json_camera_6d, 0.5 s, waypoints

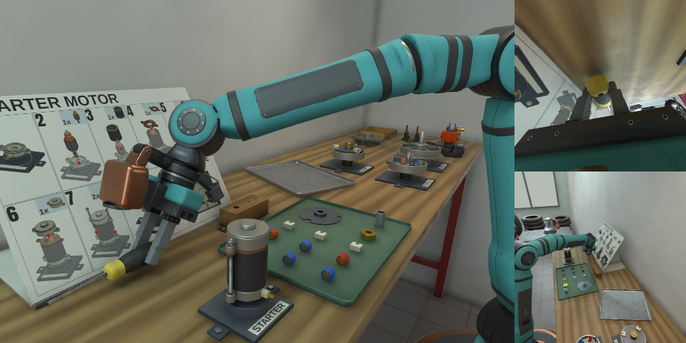R -183 133 588, -36 92 -14, 77 21 -60, 31. Camera 339, 3 -96 -29
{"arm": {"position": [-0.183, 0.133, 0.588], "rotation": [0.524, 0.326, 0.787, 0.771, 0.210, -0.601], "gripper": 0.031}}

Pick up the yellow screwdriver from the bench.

{"arm": {"position": [-0.147, 0.015, 0.541], "rotation": [0.245, 0.163, 0.956, 0.856, 0.426, -0.292], "gripper": 0.022}}
